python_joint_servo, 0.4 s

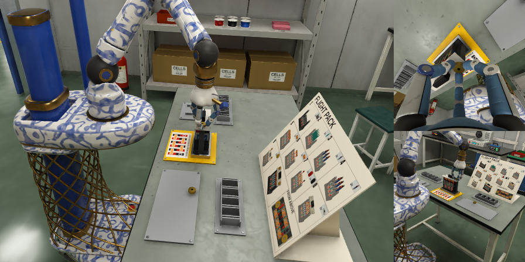R joints -31 31 -66 115 38 61 111, 428 -121 140, 0 10 -99, -97 -26 -3, 18, tips 0 -18 147, 14 8 145, -15 8 146. Torso joints 527. Base. Camera 439 -1007 658, -3 85 -53, 100 6 4
arm.servo_j([-0.537, 0.537, -1.151, 2.004, 0.667, 1.071, 1.934])
arm.gripper.move(0.018)
arm.move_thumb(0.000, -0.018, 0.147)
arm.move_index(0.014, 0.008, 0.145)
arm.move_middle(-0.015, 0.008, 0.146)
torso.move(0.527)
base.move(0.000, 0.000, 0.000)

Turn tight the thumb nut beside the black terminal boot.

arm.servo_j([-0.599, 0.622, -1.264, 2.007, 0.763, 1.130, 2.328])
arm.gripper.move(0.004)
arm.move_thumb(0.000, -0.017, 0.146)
arm.move_index(0.013, 0.008, 0.145)
arm.move_middle(-0.015, 0.007, 0.146)
torso.move(0.528)
